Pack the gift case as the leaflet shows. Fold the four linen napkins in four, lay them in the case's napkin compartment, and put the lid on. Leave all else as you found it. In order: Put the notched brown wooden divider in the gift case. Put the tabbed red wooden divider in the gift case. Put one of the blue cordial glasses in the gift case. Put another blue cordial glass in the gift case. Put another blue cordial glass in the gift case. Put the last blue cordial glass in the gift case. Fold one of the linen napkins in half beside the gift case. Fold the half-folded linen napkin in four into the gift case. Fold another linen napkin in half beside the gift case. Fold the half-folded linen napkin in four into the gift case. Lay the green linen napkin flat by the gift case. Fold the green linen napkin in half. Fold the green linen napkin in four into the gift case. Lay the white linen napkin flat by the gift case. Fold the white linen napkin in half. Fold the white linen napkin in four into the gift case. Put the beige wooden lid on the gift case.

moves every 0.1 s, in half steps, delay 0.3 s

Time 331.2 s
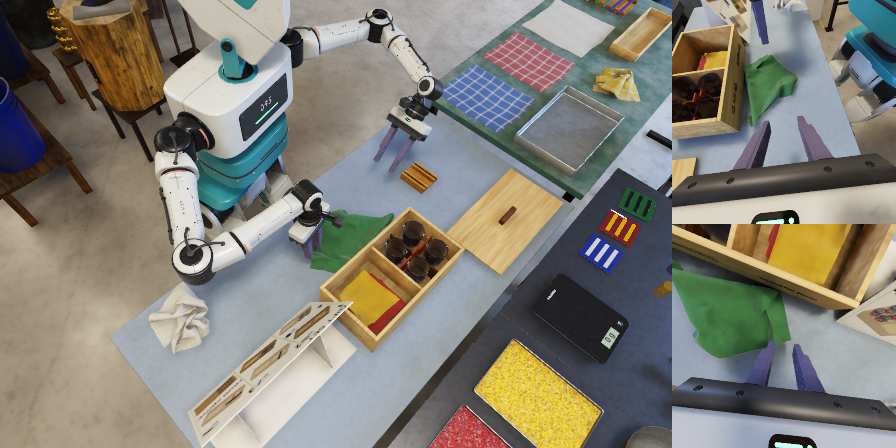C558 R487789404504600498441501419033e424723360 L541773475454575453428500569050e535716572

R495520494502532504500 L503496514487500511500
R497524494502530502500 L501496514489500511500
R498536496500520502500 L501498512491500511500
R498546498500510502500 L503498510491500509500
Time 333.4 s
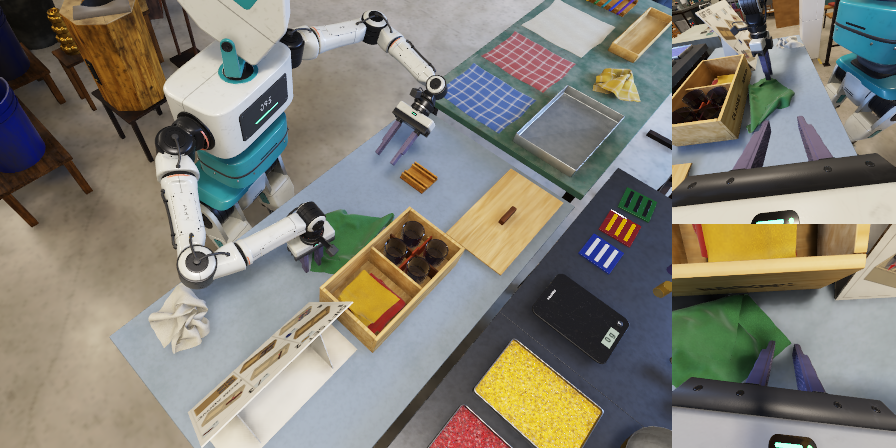C558 R486806402500600500417500444033e423731362 L542771481443557441428500569050e532720576

hold
R500500500500500500491
hold
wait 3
R500502500500500500497
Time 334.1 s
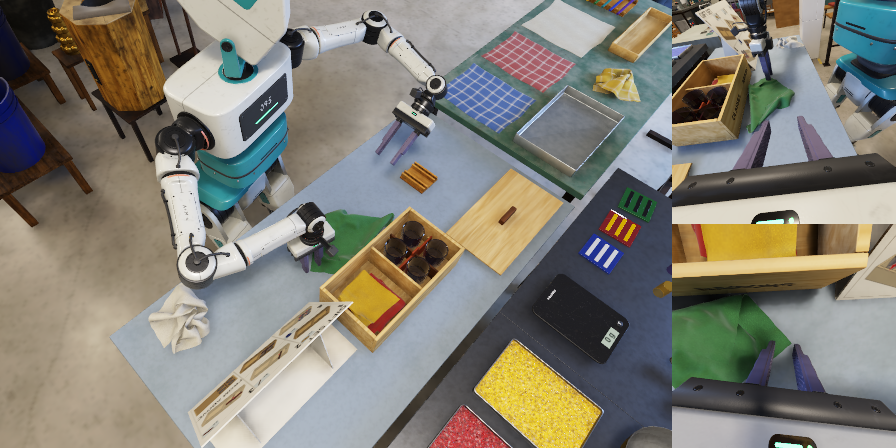C558 R486806402500600500417500444033e423731362 L542771481443557441428500569050e532720576

hold
R500504500
hold
hold
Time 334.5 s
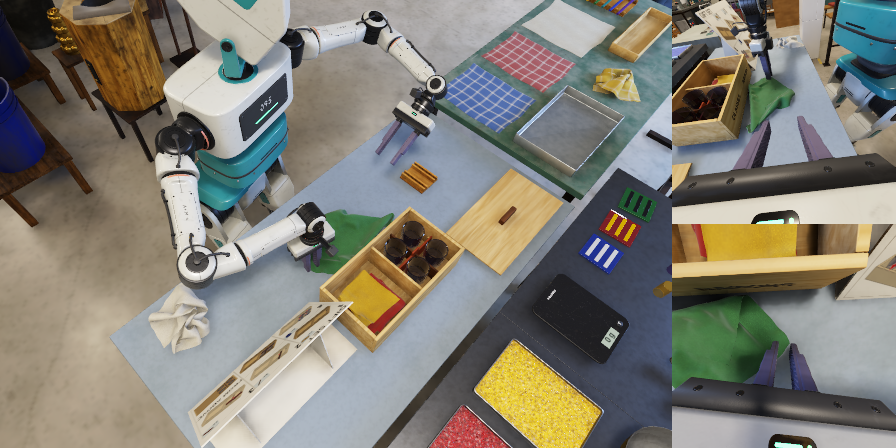C558 R486806402500600500417500444021e423731362 L542771481443557441428500569050e532720576

R498506500
R498506500500500500503
hold
hold
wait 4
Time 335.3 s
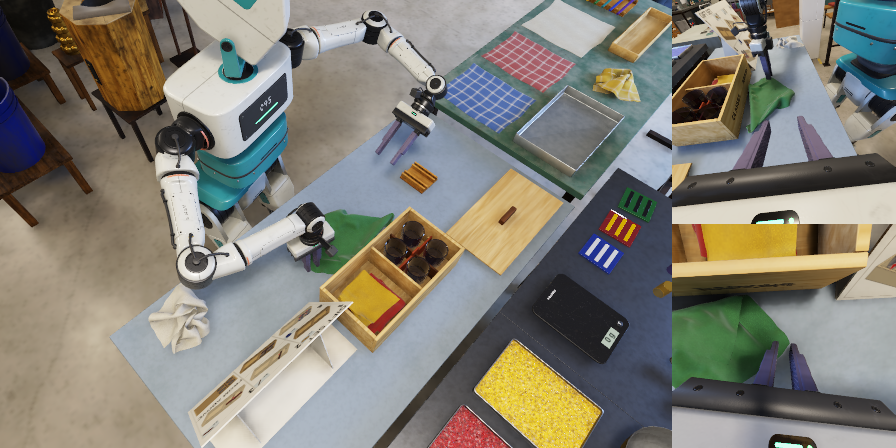C558 R486806402500600500417500444024e423731362 L542771481443557441428500569050e532720576

R500506500500500500491
hold
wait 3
R498506500500500502497
hold
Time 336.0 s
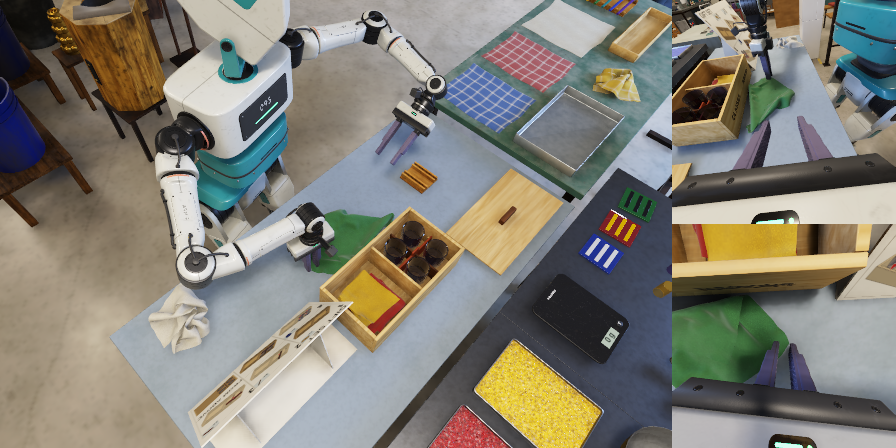C558 R486806402501600500417501444015e423732362 L542771481443557441428500569050e532720577

hold
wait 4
R498506500498500500495
hold
hold
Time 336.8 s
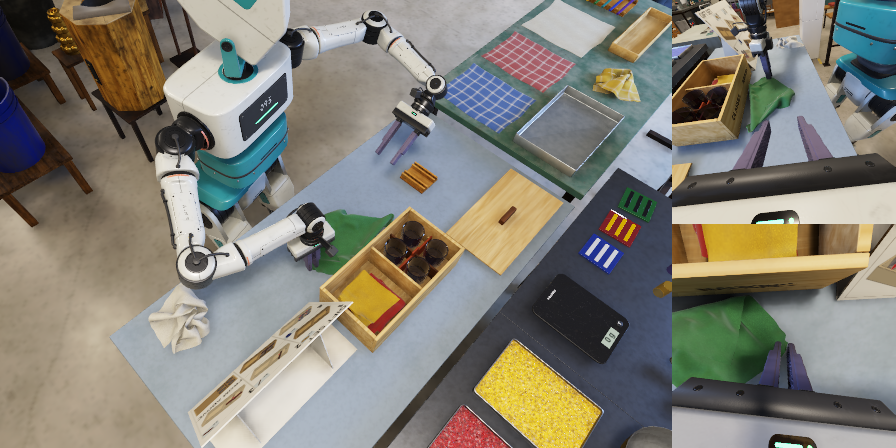C558 R486806402501600500417501444012e423732362 L542771481443557441428500569050e532720576

R496506498500500502497
hold
hold
hold
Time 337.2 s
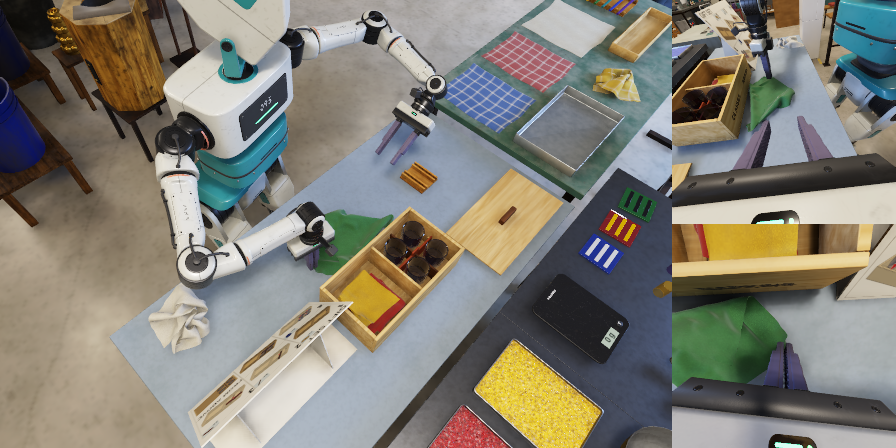C558 R486806402501600500417501444002e423732362 L542771481443557441428500569050e532720577

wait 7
R500496502
R500490504
R503478506
R501466508
R503460508
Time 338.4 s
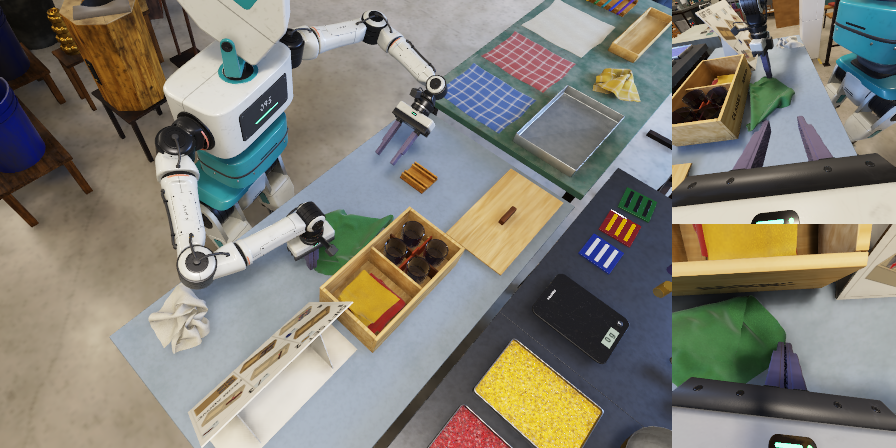C558 R486805403500600500417500444002e423731362 L542771481443557441428500569050e532720576

R503462510500500502500
R503462510
R503462510
R503462508
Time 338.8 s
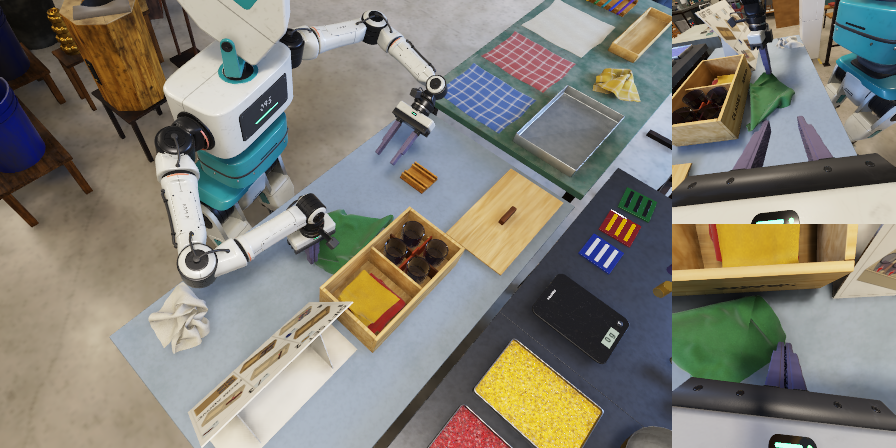C558 R487798404500600500417500444002e425728362 L542771481443557441428500569050e532720576

R503464506
R503480506
R500494502
hold
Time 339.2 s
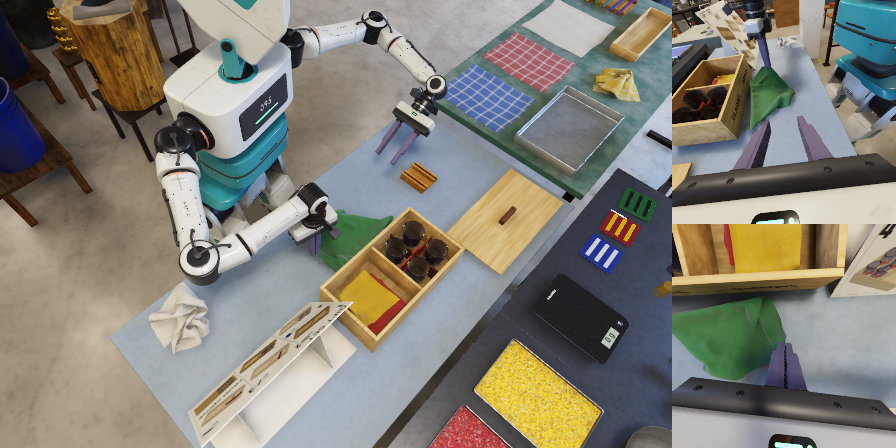C558 R487789406500600500417500444002e427725362 L542771481443557441428500569050e532720576

hold
R505488506
R507472511500496500500
R508456515500492500500
R508448519500490500500
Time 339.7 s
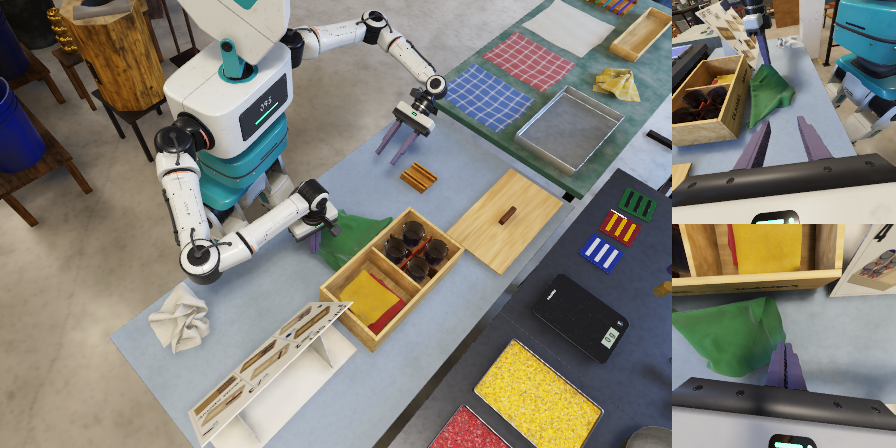C558 R487788407499600500417499444002e428724362 L542771481443557441428500569050e532720576

R510440523500490500500
R513434525500488502500
R515430525500488502500
R515430527502488500500e528446513 Le500500500
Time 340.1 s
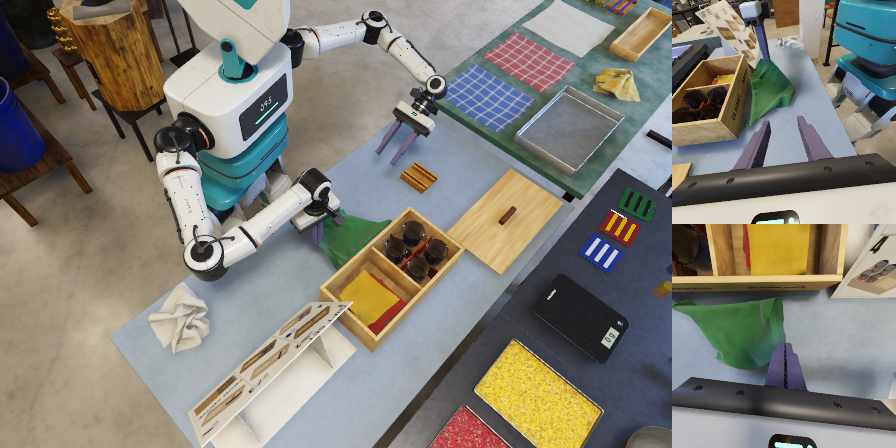C558 R489778410500600500420500439002e433720363 L542771481443557441428500569050e532720576

R513430527502488500500e521436512
R513430525500488500500e520430516
R513430525500488500500e518436518
R513432527500486500500e514436521
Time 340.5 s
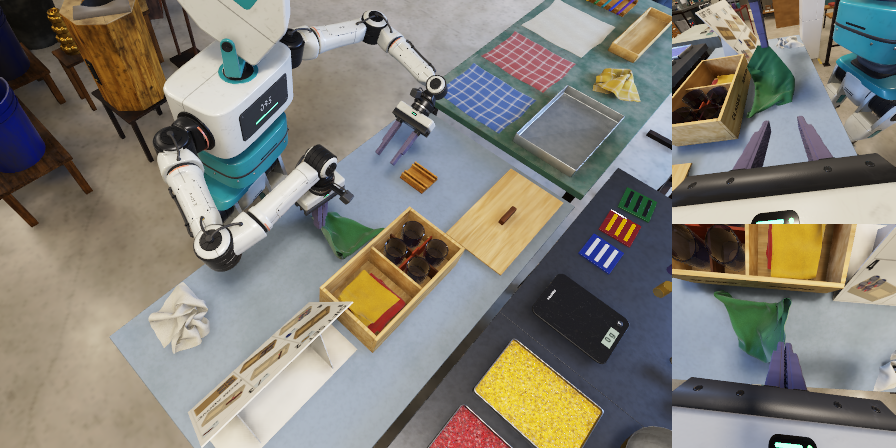C558 R492763416500600500426500433002e439709366 L542771481443557441428500569050e532720576

R513434525500486500500e512436523
R513436525500488500500e509436525
R512442523502482500500e507444525
R512446521502476498500e508460523
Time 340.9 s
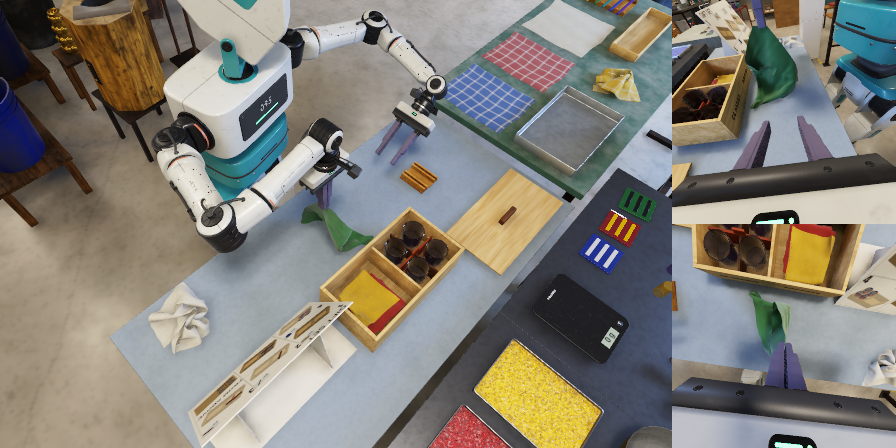C558 R495748421500600500433500425002e443694371 L542771481443557441428500569050e532720576

R510452519500474500500e508464523 L500500500
R508454521500472500500e509462525
R510456521500472500500e509466525
R510456519500472500500e507466525
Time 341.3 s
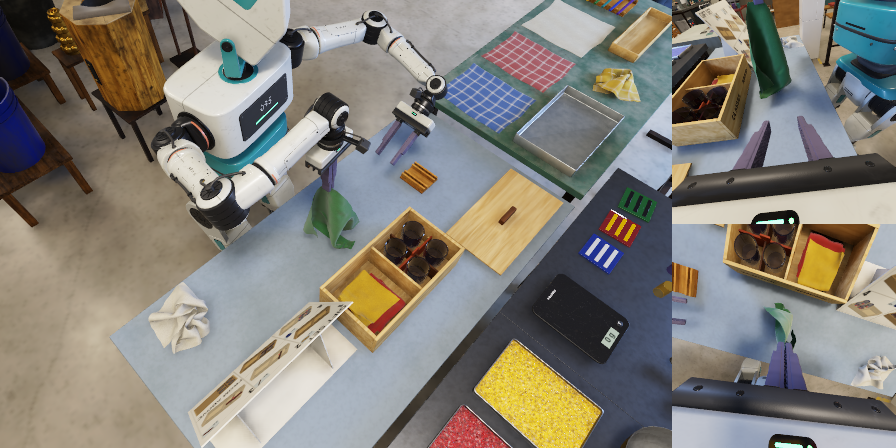C558 R497735426500600500445500416002e445684377 L542771481443557441428500569050e532720577

R510456519500472500500e503462528
R510456519500472498500e499458530
R508456519500472498500e499462530
R508456519500472500500e499464532
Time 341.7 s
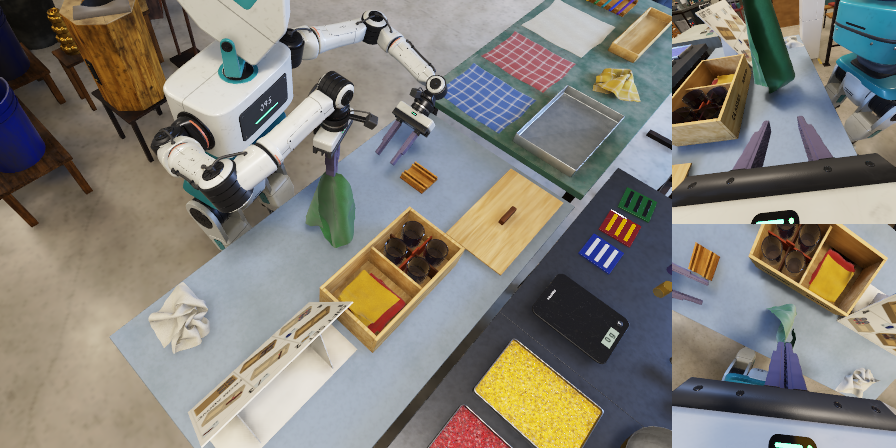C558 R500725431499600500464500407002e446676383 L542772481443557441428500569050e532720577

R510456519500474500500e502466534
R510460517500474500500e505474532
R508466515500472500500e503478526
R507474511500472500500e498478522
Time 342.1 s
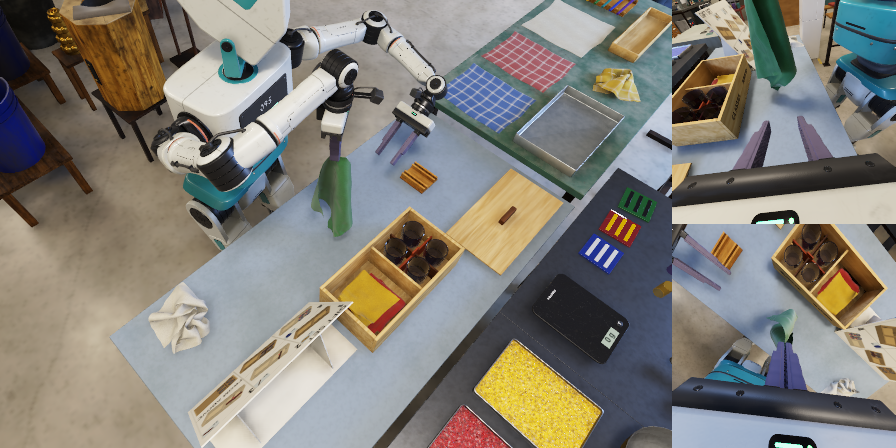C558 R501715435500600500485500401002e446668390 L542772481443557441428500569050e532720576

R505482508500472500500e500486516
R503490506500472500500e497490510
R502496504500472500500e495490509
R502498502500474500500
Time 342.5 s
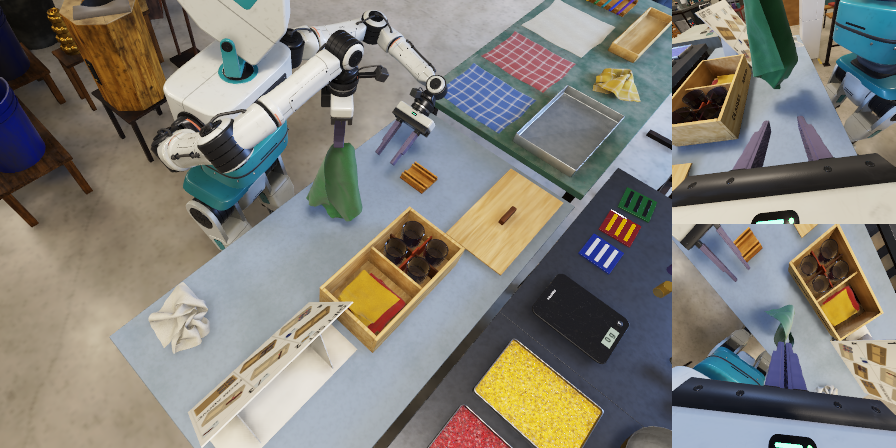C558 R503709438500600500505500400002e446664395 L542771481443557441428500569050e532720576

R502500500500474500500
R502502500500472500500
R500502500500472500500
R500500502500472500500
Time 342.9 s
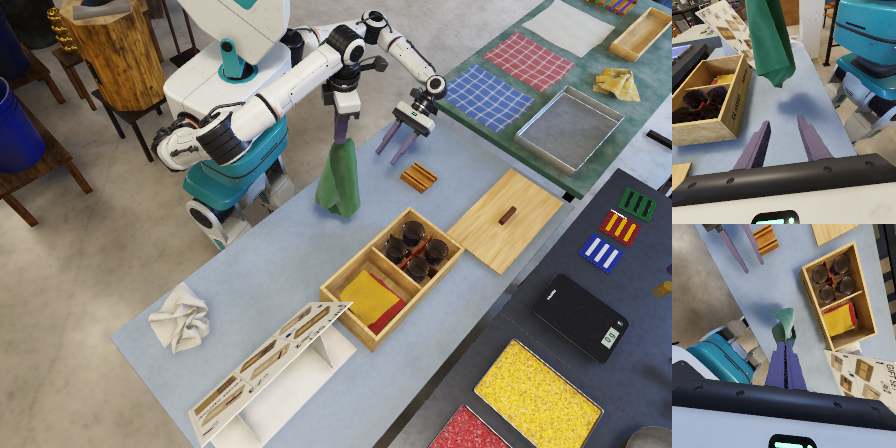C558 R504707439500600500526500403002e446663396 L542772481443557441428500569050e532720577

R500500502500472500500e496494502
R502500502500474500500e491486507
R500498502500474500500
R502500500500472500500
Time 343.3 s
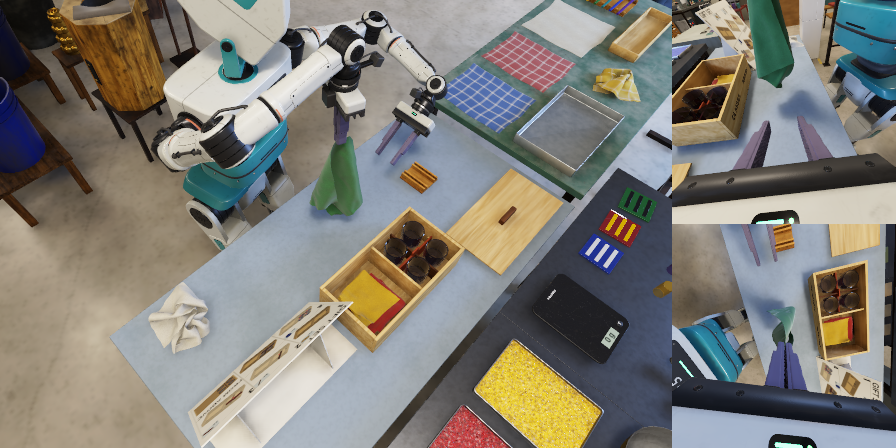C558 R504708439500600500546500411002e447663396 L542772481443557441428500569050e532720577

R502502500500474500500
R500500500500480500500
R500498502500484500500
R500500500500488500500
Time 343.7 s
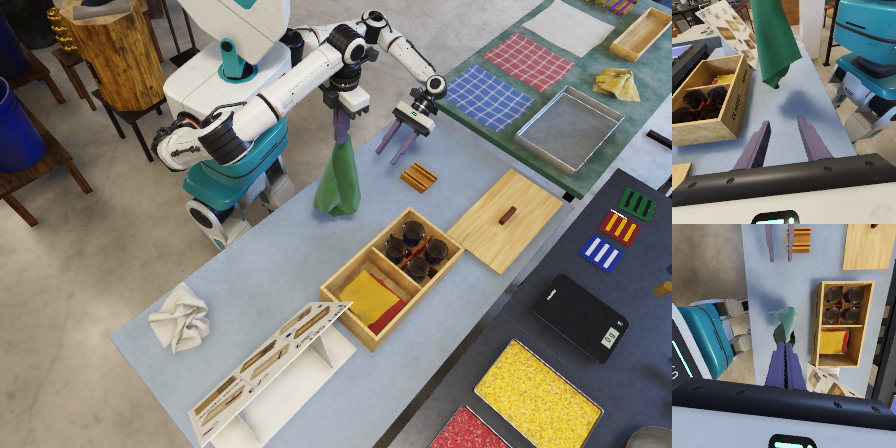C558 R504708439500600500563500423002e447663396 L542772481443557441428500569050e532720577

hold
hold
hold
hold
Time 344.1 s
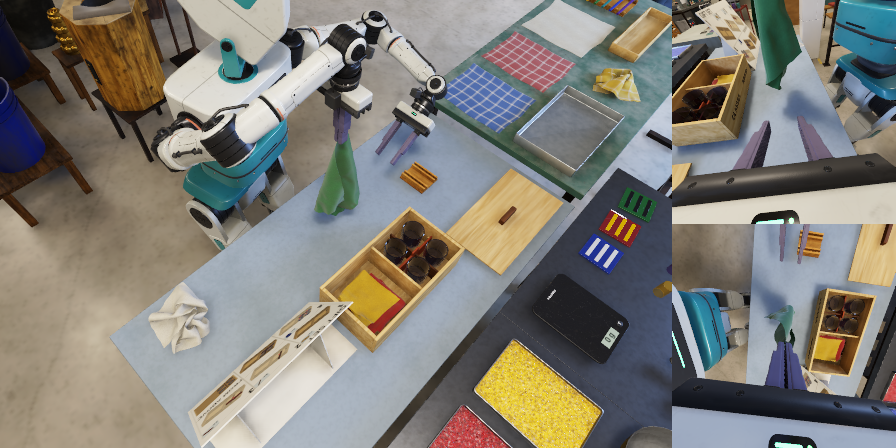C558 R504708439500600500571500430002e448664396 L542772481443557441428500569050e532720576

hold
hold
hold
hold
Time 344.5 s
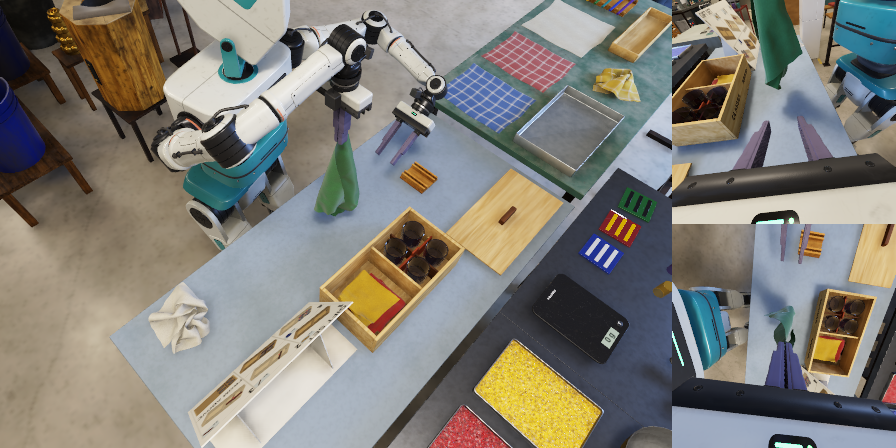C558 R504708439500600500571500430002e448664396 L542772481443557441428500569050e532720576

hold
hold
hold
hold
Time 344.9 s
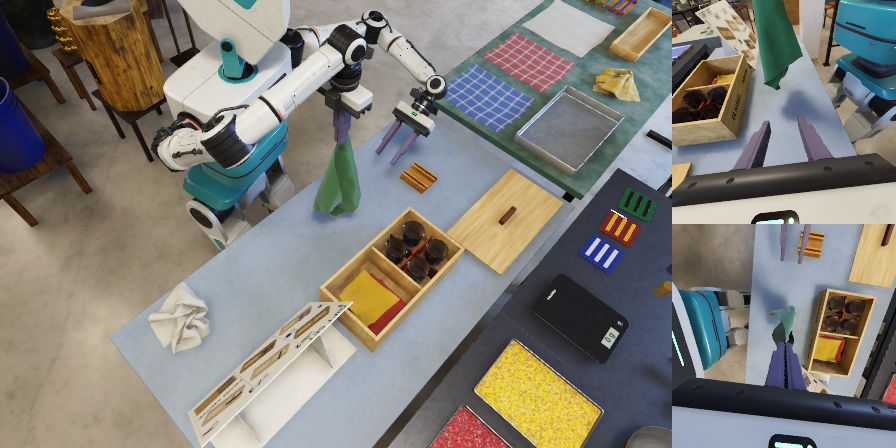C558 R504708439500600500571500430002e448664396 L542772481443557441428500569050e532720576

hold
hold
R500500502500504500500 L500498498500500500494
R498500502500508500500 L498498498
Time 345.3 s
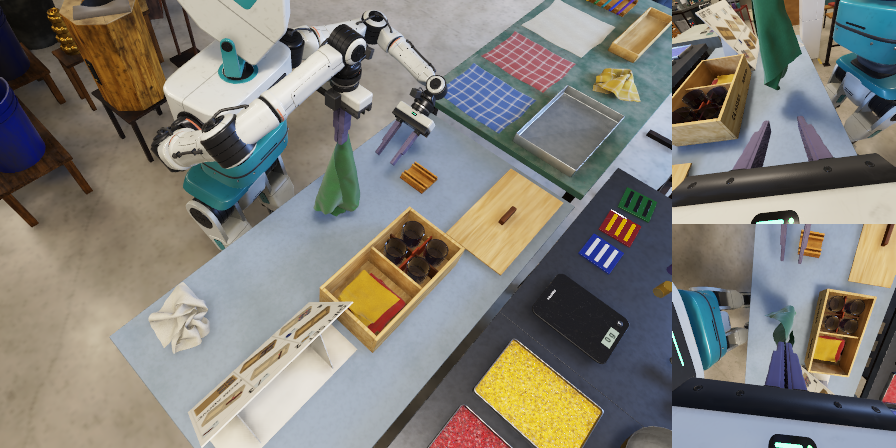C558 R504708439500600500571500430002e448664396 L542772481443557441428500569050e532720576

R498500502500512500500 L498498496498500502500
R498500502500516500500 L498496496
R496500504500520500500 L497496494496500502500
R497500506500522500500 L495494494496500502500
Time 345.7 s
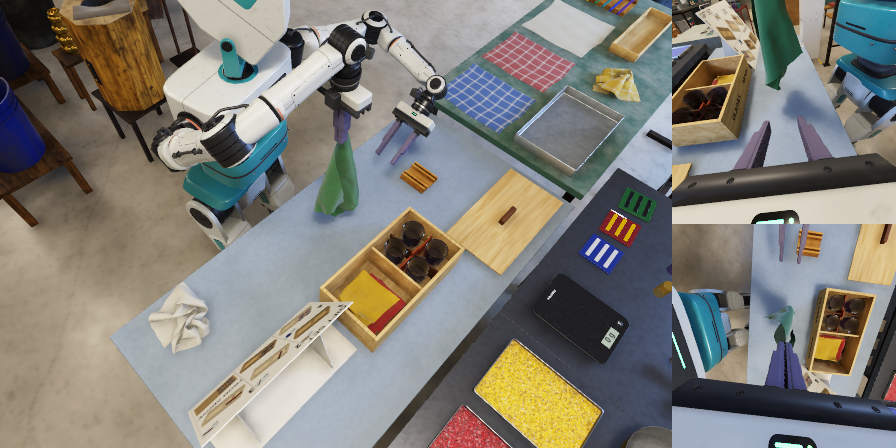C558 R504708439500600500568500427002e447664396 L542771480443557441428500569044e532720576

R496498504502522500500 L495496494498500504500
R496498504502522500500 L495496494498500504500
R498500504500522500500 L495496494496500502500
R498500504500522500500e493488509 L495494494496500502500
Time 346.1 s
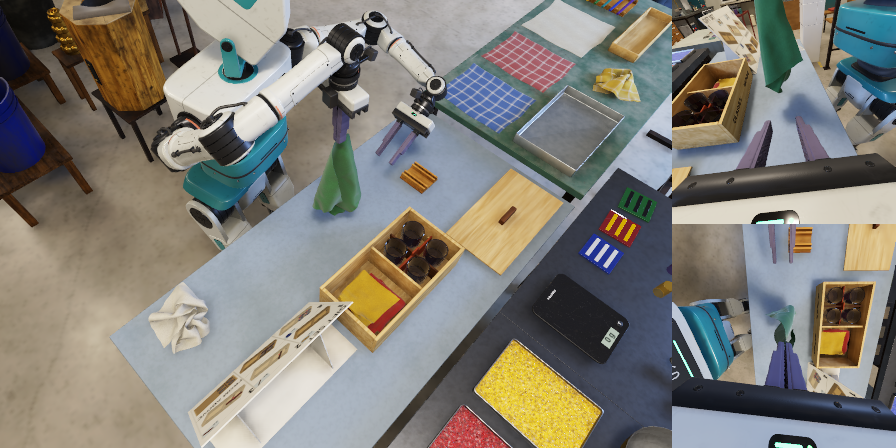C558 R503708440500600500556500417002e447662396 L541770479442555440428500569044e532721576

R496500504500522500500 L497494494496500502500
R496500504500522500500 L497496494498500502500
R496500504500522500500 L495496494498500502500
R496500504500524500500 L495494494496500504500
